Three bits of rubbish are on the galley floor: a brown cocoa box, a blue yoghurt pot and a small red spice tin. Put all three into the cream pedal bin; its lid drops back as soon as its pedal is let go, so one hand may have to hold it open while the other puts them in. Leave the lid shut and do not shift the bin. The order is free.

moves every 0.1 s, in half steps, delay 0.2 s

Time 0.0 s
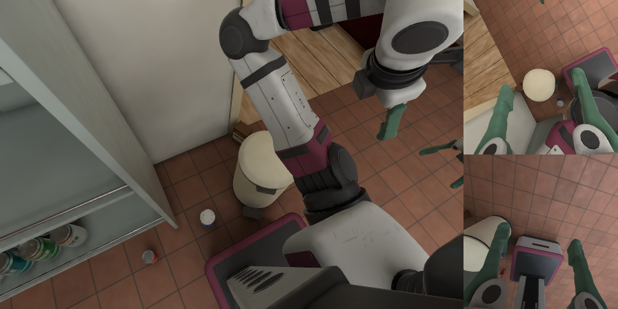C564 R663643314500600500547500412100e644600258 L573582317540590517523508403100e510564338

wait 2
L503500499497502501500
L506502501494506504500
L513502501491510505500
L517504501488514508500
L519504502483518508500
L524506504479520508500
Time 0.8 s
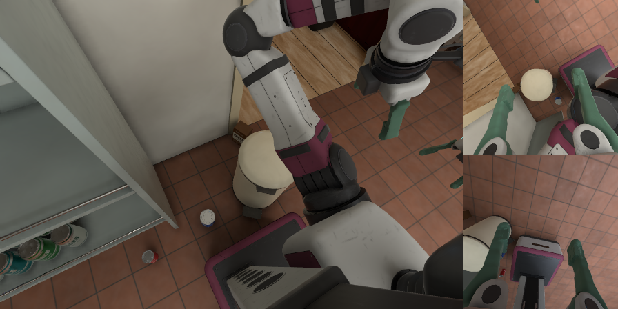C564 R663643314500600500547500412100e644600258 L575583317538592510517504402100e512564340

L529508509474520508500
L532512512472522505500
L535516516468522503500
L536520523464520501500
L537524530463518499500
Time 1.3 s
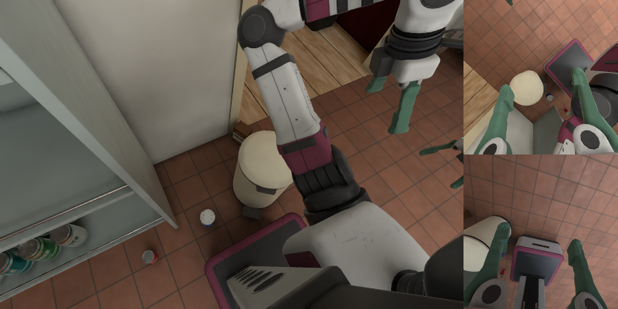C564 R663643314500600500547500412100e644600258 L582585320530593480497480402100e518567346

L538532537463514494500
L535542544462508492500
L531552553461504489500e505558522
L525562560465498486500e499558517
L517570565469492486500e490558508
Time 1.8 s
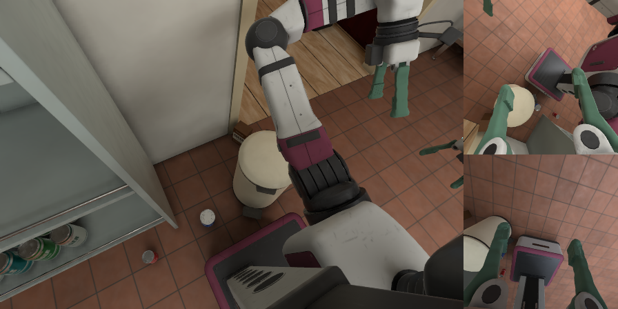C564 R663643314500600500547500412100e644600258 L592595330528578443483446418100e524577353

L507578567472486485500e482558505
L493588569475482487500
L480596568482478487500
L467600564487474490500
L453598560492472494500
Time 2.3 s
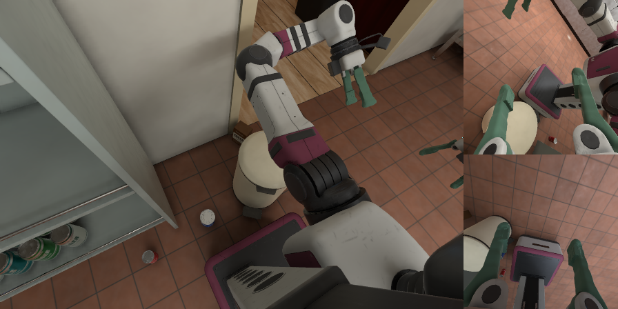C564 R663643314500600500547500412100e644600258 L593617348544553427482426435100e520595356

L443596553495472496500
L435592545498474499500
L431582537502476501500
L429574529505478504500
L433562522506480505500
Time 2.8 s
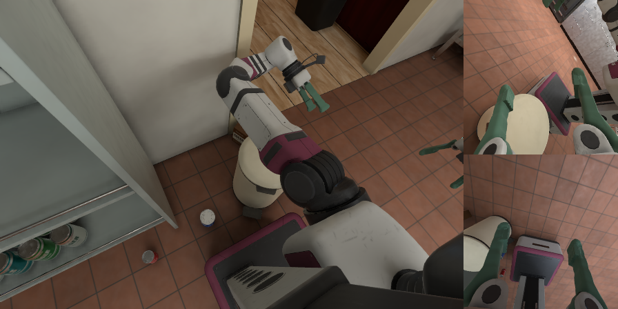C564 R663643314500600500547500412100e644600258 L578643363565544438494422438100e509606350

L440552517505484504500
L449540512504488506500
L459530508504492506500
L474518504503494503500
L488508501
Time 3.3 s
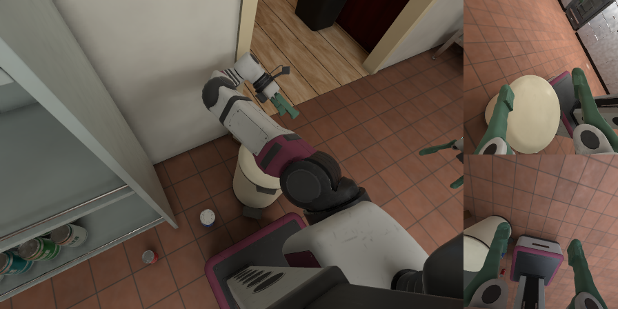C564 R663643314500600500547500412100e644600258 L561658368572549451507424435100e501608344

hold
hold
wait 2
R500504500 L501504498
R500516500e500518500 L500516500e500516500
R500530500e500532500 L500530500e500528500
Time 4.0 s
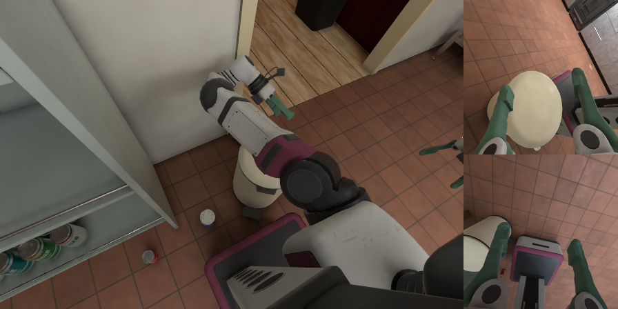C564 R663643314500600500547500412100e644600258 L559660369573550453509425434100e499609343

R500534500e500534500 L500532500e500530500
R500522500e500524500 L500524500e500522500
Le500510500
hold
hold
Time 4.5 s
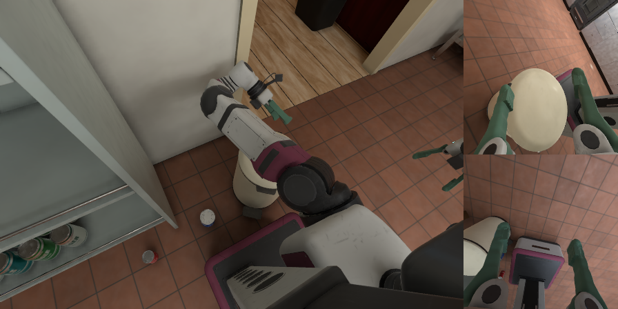C564 R663650314500600500547500412100e644607258 L559667369573550453509425434100e499615343

hold
R500502500
L496502500502500501460
L483512503506498501460
L469522506513494501460
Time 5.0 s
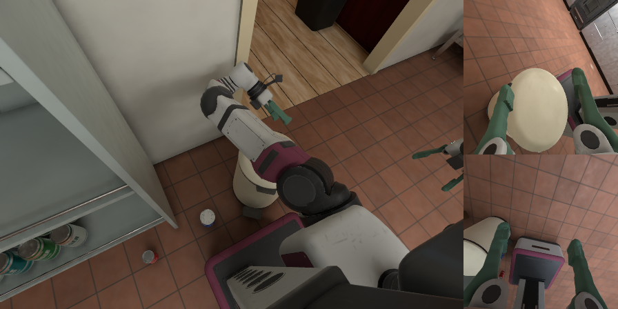C564 R663650314500600500547500412100e644607258 L559667369573550453509425434100e499615343

L458530505517490501500
L449538505521488503500
L439544508524484504460
L430548508524480504460
L422546502521476503463
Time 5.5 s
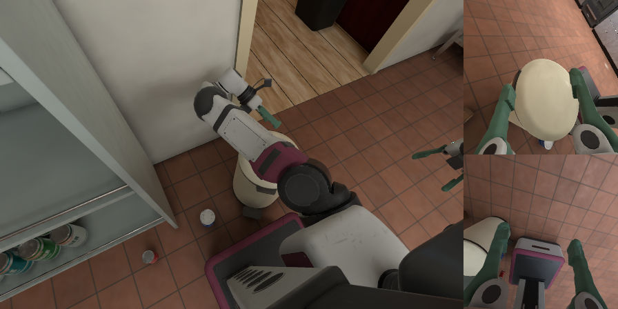C564 R663650314500600500547500412100e644607258 L550674370575556465514434426090e495612339

L420542497515472500500
L427534491507470499500
L436526486498470495500
L449518481492470490500
L460512477487472485500
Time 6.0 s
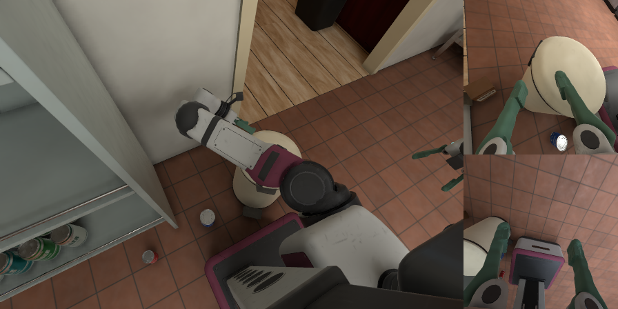C564 R663650314500600500547500412100e644607258 L529686370579561493534447422045e485614327

L467506476486476483500
L473506477485478480500
L479506477485480480500
L482504476486480478500
L484504477486482478500
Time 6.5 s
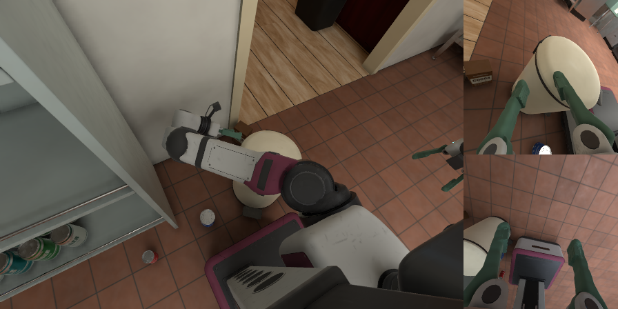C564 R663650314500600500547500412100e644607258 L517689364587548508543433440044e480623315

L488504479486484478500
L491504481489486482500
L494504484492490483500
L497504488493492486500
L498504490493494490500
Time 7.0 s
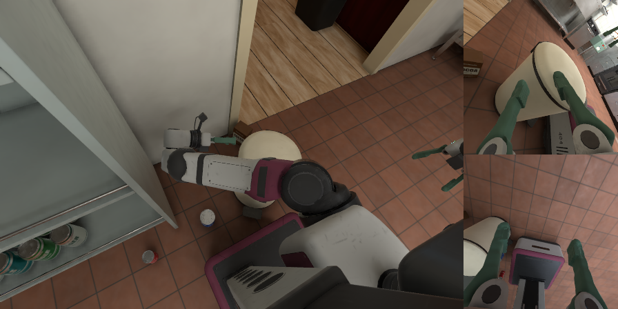C564 R663650314500600500547500412100e644607258 L513690358593532518537418457044e480632306

hold
hold
L502502495498496495500
L505504489497494488500
L508506486496492485500
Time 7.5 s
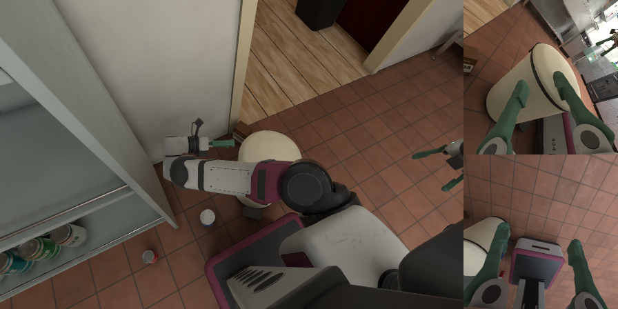C564 R663650314500600500547500412100e644607258 L513691356594526521532413462044e481636304

L509506484494492484500
L512506483495492482500
L512506483493490481500
L511506485494490484500
L512506488496492485500
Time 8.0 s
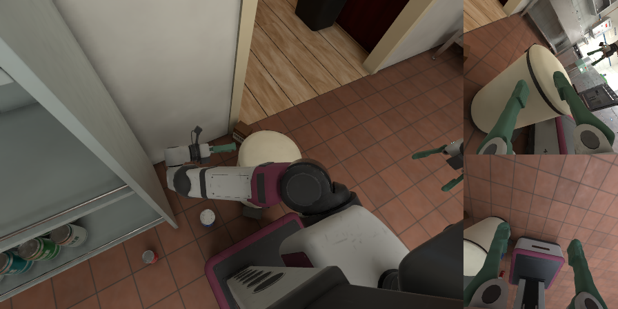C564 R663650314500600500547500412100e644607258 L515692352595513527522408468044e483642299

L516506485
L520508480499498497500
L521504483
L518500490
L511492496
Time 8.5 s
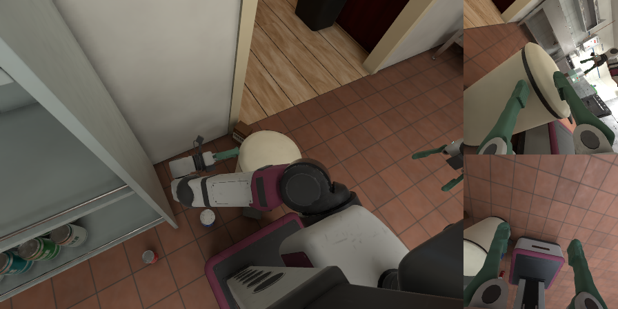C564 R663650314500600500547500412100e644607258 L519694348594504533514405473044e485646294

L503482497
L503476499
L502476501499502497500
L499474502499500488500
L497474501498500479500
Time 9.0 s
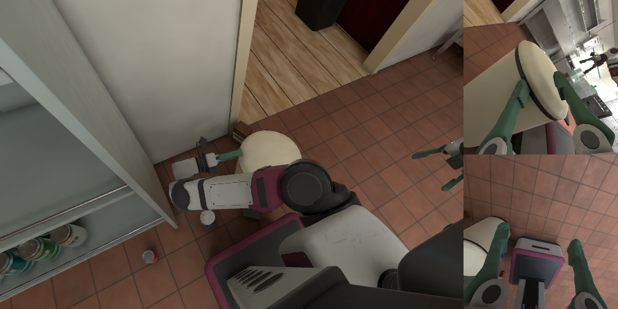C564 R663650314500600500547500412100e644607258 L521692347594505533514405473045e482642291

L496478500499500473500
L496482500499500469500
L496484500496500465500
L497486501496500465500
L500492500499500478500
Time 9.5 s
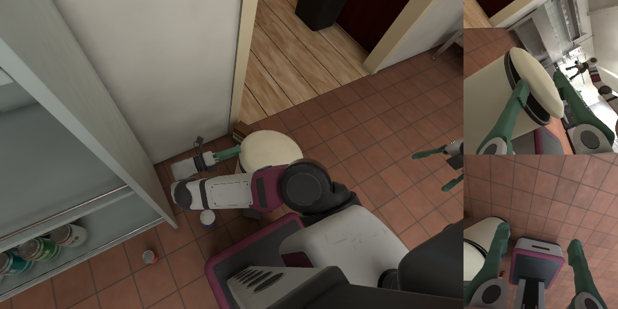C564 R663650314500600500547500412100e644607258 L520686347593487533496403475045e485646292

hold
hold
L504498502495502498500
L504500502489504495500
L505500502485504493500
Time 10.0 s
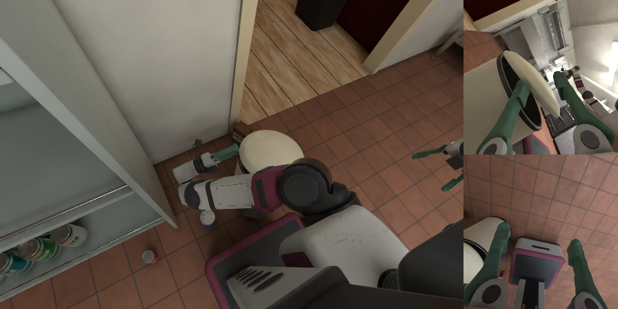C564 R663650314500600500547500412100e644607258 L519684347590473534481405476044e489652294

L507500503484504493500
L507500503484506493500
L509500504482506492500
L518498504484506493500
L525496503486506496500
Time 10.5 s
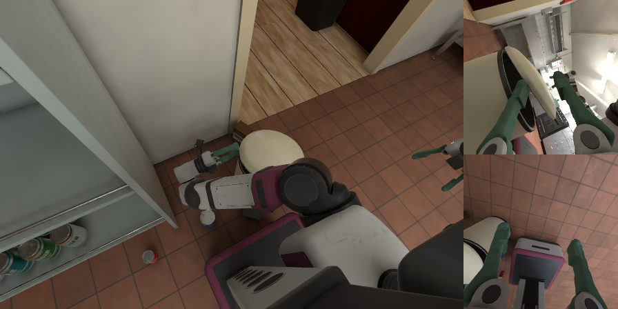C564 R663650314500600500547500412100e644607258 L520684348590473534475404490044e489652294

L526490510486506498500
L527480519484508501500
L521474527480510506500
L511470534475512506500
L507468538472512505500
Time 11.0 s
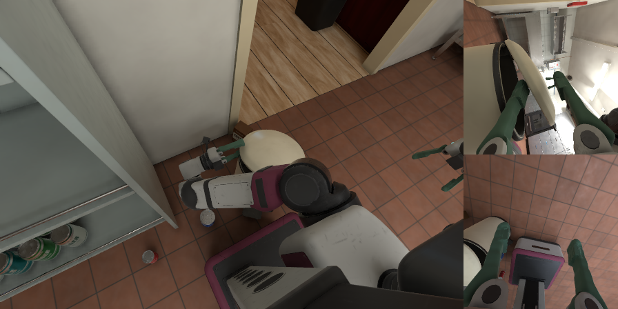C564 R663650314500600500547500412100e644607258 L526682350592476532473404507045e486648294

L509470539470510504500
L507474538467508505500
L508476536467508505500
L509478537468508503500
L509480539466506502500
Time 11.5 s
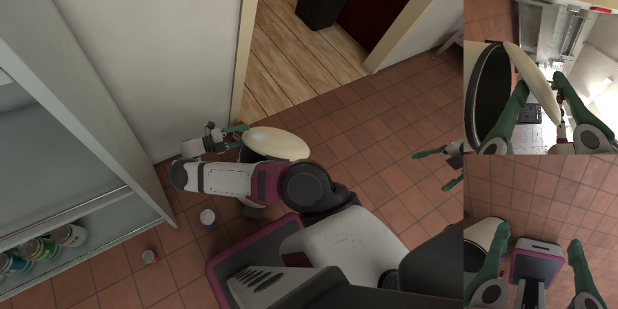C564 R663650314500600500547500412100e644607258 L529674360596491526481409537045e481635303

L509482539468504503500
L509484539468502503500
L509488539467502505500
L508490536471500506500
L507492534473500505500
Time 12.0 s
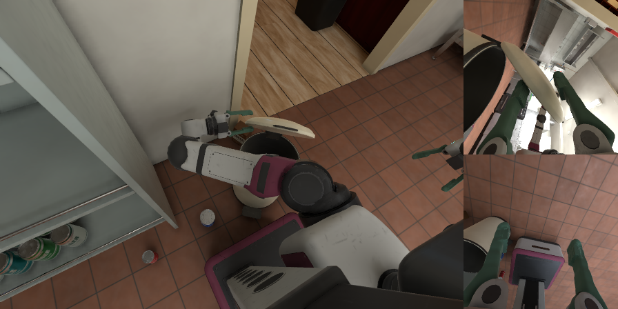C564 R663650314500600500547500412100e644607258 L531669370598502521488426566044e481626314

L506494531476500504500
L505494528478498505500
L504496524480498506500
L505498522482498505500
L504500520485498504500
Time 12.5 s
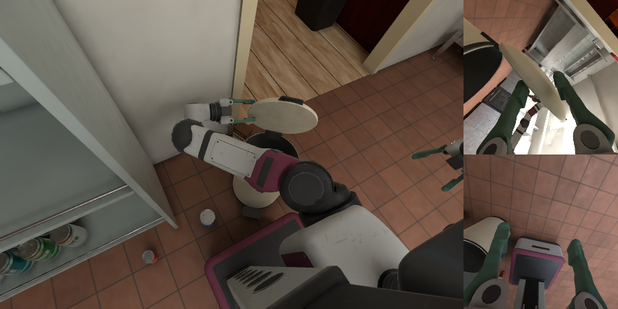C564 R663650314500600500547500412100e644607258 L533667379598513518492445583044e483620322

L503500517488498503500
L501500512489498504500
L501500507495498502500
hold
hold
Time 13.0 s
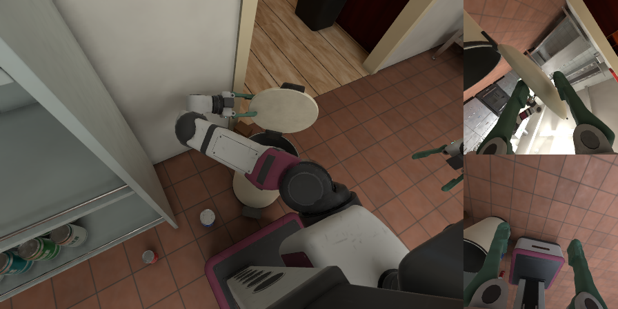C564 R663650314500600500547500412100e644607258 L534667384597520517493457590044e485619326

hold
L481496507502500501500
L459492512
L441492513
L433498507498500499500
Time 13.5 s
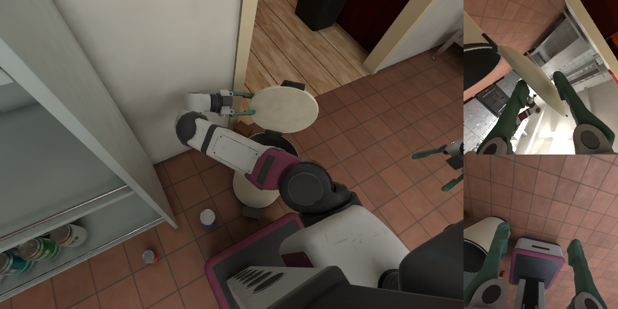C564 R663650314500600500547500412100e644607258 L531666386596520518493457590044e485620326

L438528492493494501500
L450562475489488504500
L465580460486486507500
L477584450485486509500
L483584442484484510500
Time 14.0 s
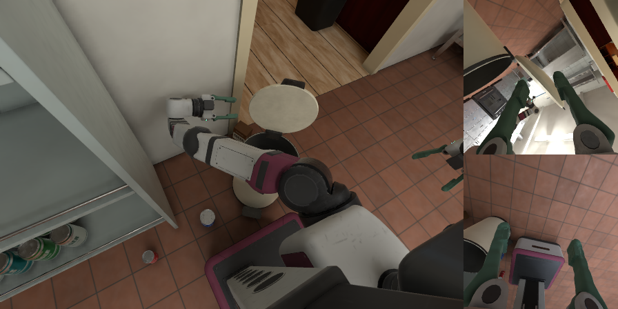C564 R663650314500600500547500412100e644607258 L515674383595523522488462592044e488633324

L487584437485482513540
L489580431489480515540
L490576430490480517540
L488572429490480522540
L488570431490480526540
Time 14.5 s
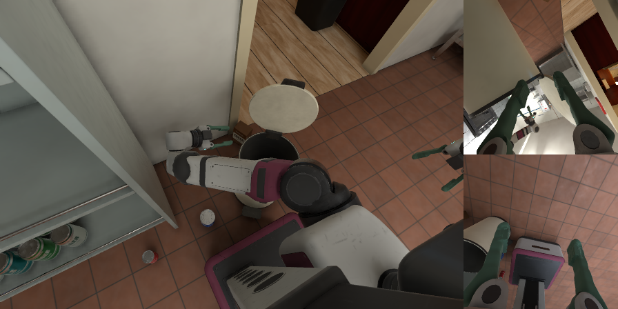C564 R663650314500600500547500412100e644607258 L511698366586537534475472593044e482637307

L487568441493482530540
L484564453496484533540
L482562463497488536536
L481560469497492536500
L478558475497494536500
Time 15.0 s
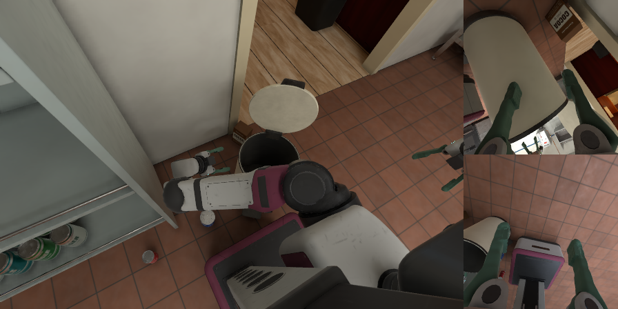C564 R663650314500600500547500412100e644607258 L507717350566560546466469589077e479636289

L479556477497494536500
L482554476495496535500
L482552476495498535500
L481548474494500537500
L485544471492500536500
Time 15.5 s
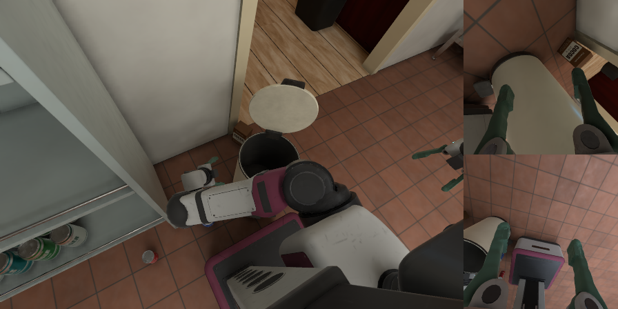C564 R663650314500600500547500412100e644607258 L502733343540579547474461588100e481640281

L487538466491500535500
L489534462491502535500
L487530457489502534500
L489526456487500534500
L490522454485500533500
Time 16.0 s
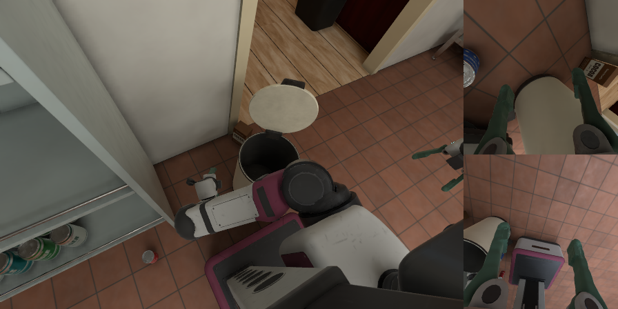C564 R663650314500600500547500412100e644607258 L498744334511591541489460591100e486646275

L490518454483500532500
L490516454481498531500
L491514452481496531500
L492512450480496528500
L492512450479494528500
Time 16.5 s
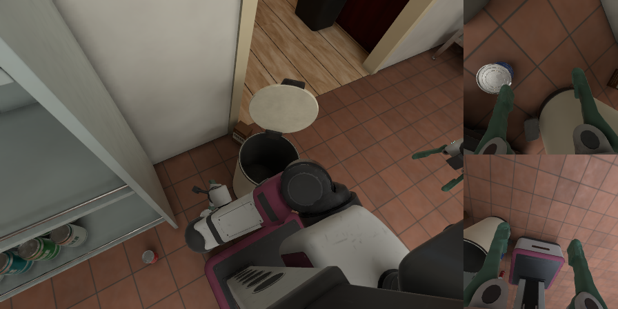C564 R663650314500600500547500412100e644607258 L495750321482595527499473596100e492652268

L494512451479492528500
L495510454479492528500
L499508460480492524500
L500506465483494519500
L500506471487494514500
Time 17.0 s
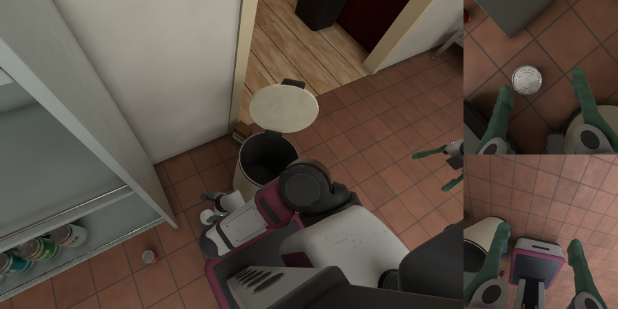C564 R663650314500600500547500412100e644607258 L493753307456590507498491600100e500659265

L500506480491496511500
L500502489495498506500
hold
hold
hold
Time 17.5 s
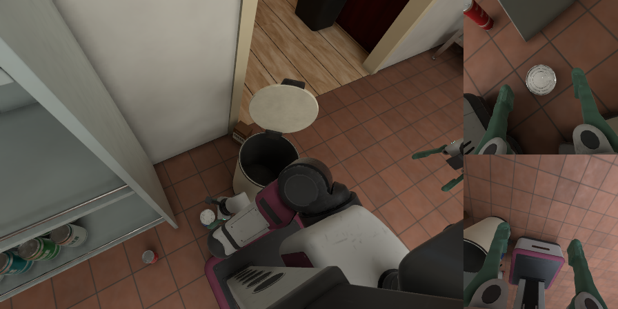C564 R663650314500600500547500412100e644607258 L493754302447585497495500600100e506663265

L496516498499498502500
L495534498500496504500
L495546498501496507500
L493552497500498509500
L491556496500500509500
L491556496500500511500
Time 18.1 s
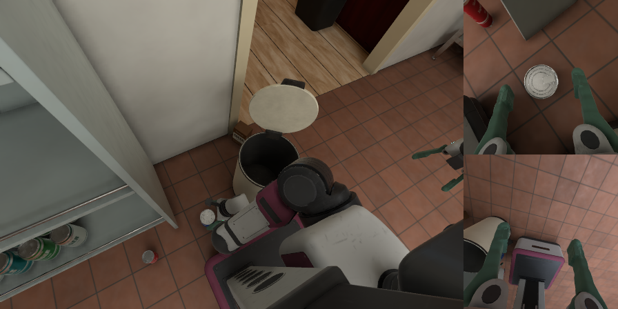C564 R663650314500600500547500412100e644607258 L492761301444583496492500600100e509667269

L490546498500502511500
L490536498500504511500
L493524497499504508500
L496512498498504505460
L496506498498502504460
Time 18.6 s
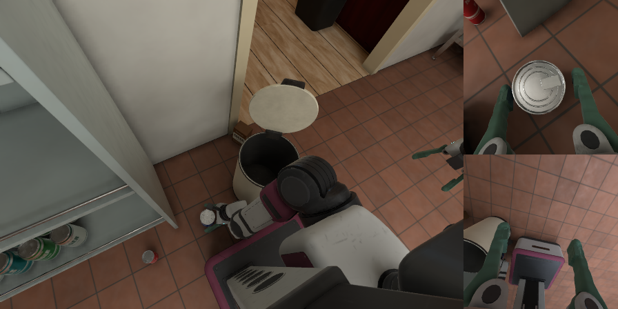C564 R663650314500600500547500412100e644607258 L489775300436577497494499600100e524676280

L498504499499500502460
hold
L498500499500500500460
L500500500500500500460
L500500500500500500460
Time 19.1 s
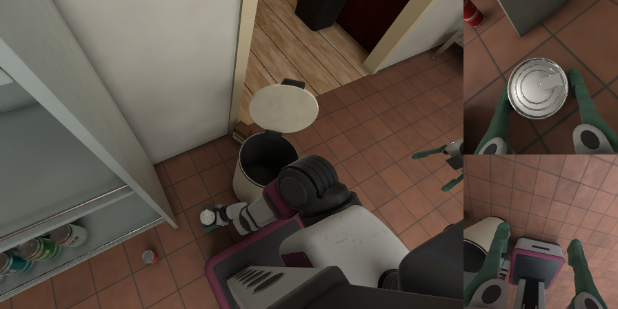C564 R663650314500600500547500412100e644607258 L489777300433574497495500600086e529678284

L500500500500500500490
L500500500500500500490
L500500500500500500490
hold
hold
